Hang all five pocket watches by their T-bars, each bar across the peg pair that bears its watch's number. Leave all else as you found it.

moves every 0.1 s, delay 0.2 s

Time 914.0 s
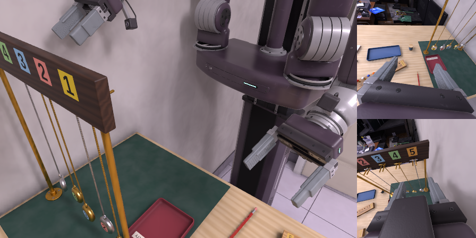C533 R443533376446553434423500564060e518477461 L540581321428553455448503585094e586485370

hold
hold
hold
hold
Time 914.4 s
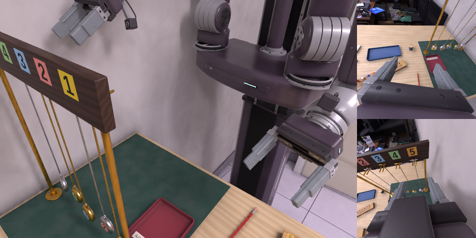C533 R443533376446553434423500564060e518477461 L540581321428553455448503585094e586485370

hold
hold
hold
hold
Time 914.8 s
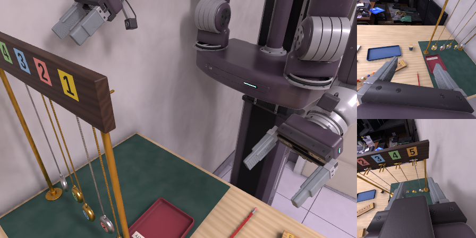C533 R443533376446553434423500564060e518477461 L540581321428553455448503585094e586485370

done
